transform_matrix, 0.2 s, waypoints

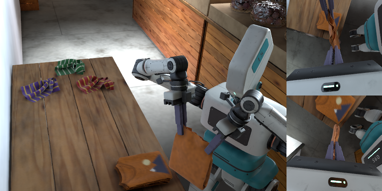R 377 -64 1079, 13 34 -93, -99 1 -13, 7. L 378 71 1078, 13 -34 -93, -99 0 -14, 6. Base. Camera 1203 539 1864, -60 -60 -53, -73 68 6
right matrix: 0.040 -0.991 0.128 0.377 -0.940 0.006 0.341 -0.064 -0.339 -0.134 -0.931 1.079; gripper: 0.007
left matrix: -0.047 -0.991 0.128 0.378 -0.939 0.000 -0.343 0.071 0.339 -0.137 -0.931 1.078; gripper: 0.006
base: 0.000 0.000 0.000

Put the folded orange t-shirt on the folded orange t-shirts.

right matrix: 0.047 -0.991 0.125 0.377 -0.940 -0.001 0.341 -0.064 -0.337 -0.134 -0.932 1.079
left matrix: -0.041 -0.990 0.137 0.377 -0.940 -0.009 -0.341 0.071 0.339 -0.143 -0.930 1.079
base: 0.030 -0.004 -0.309
